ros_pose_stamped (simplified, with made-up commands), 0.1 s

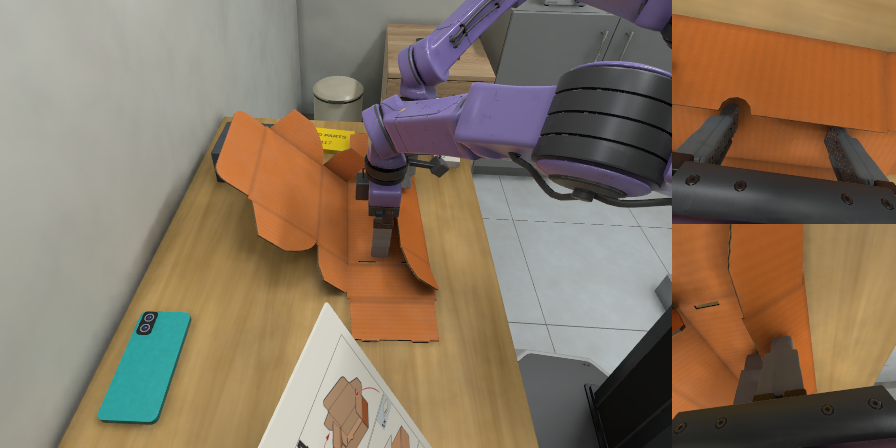R 491 -144 48, 3 31 -95, -99 -12 -7, 0. L 529 -36 15, 1 0 -100, -11 99 0, 94. Base. Camera 514 539 566, 12 -72 -69, -99 -16 0
right_pose: {position: {x: 0.4906, y: -0.1441, z: 0.0476}, orientation: {x: -0.742, y: 0.652, z: 0.095, w: 0.129}}
right_gripper: {position: 0.0000}
left_pose: {position: {x: 0.5285, y: -0.0355, z: 0.0149}, orientation: {x: -0.057, y: 0.998, z: 0.000, w: 0.005}}
left_gripper: {position: 0.0939}
base: {forward: 0.0000, left: 0.0000, turn_left: 0.000}

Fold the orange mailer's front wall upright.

right_pose: {position: {x: 0.4929, y: -0.1440, z: 0.0431}, orientation: {x: -0.741, y: 0.652, z: 0.096, w: 0.129}}
left_pose: {position: {x: 0.5276, y: -0.0357, z: 0.0069}, orientation: {x: -0.054, y: 0.999, z: 0.001, w: 0.003}}
left_gripper: {position: 0.0940}
base: {forward: -0.0001, left: 0.0000, turn_left: 0.000}
